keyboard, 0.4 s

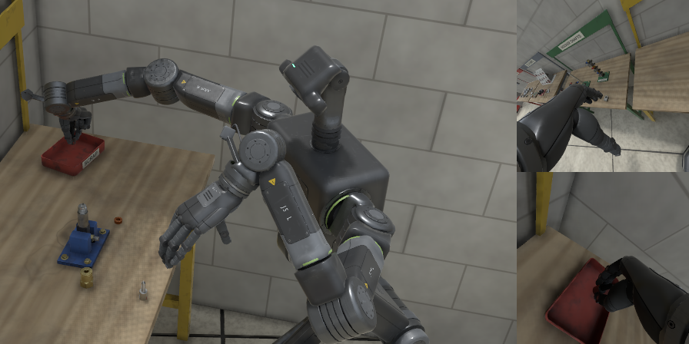R -427 1309 1937, 0 100 0, 26 0 96, 12, tips 15 32 124, 24 59 125, 6 59 126, -10 43 56, -22 42 51. L -23 923 1053, 0 100 0, 90 0 43, 96, tips 15 12 123, 21 -106 124, 4 -106 125, -13 -107 122, -28 -104 102. Base. Camera 1381, 6 58 81, 100 -10 0

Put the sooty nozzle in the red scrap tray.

R> f3 x12
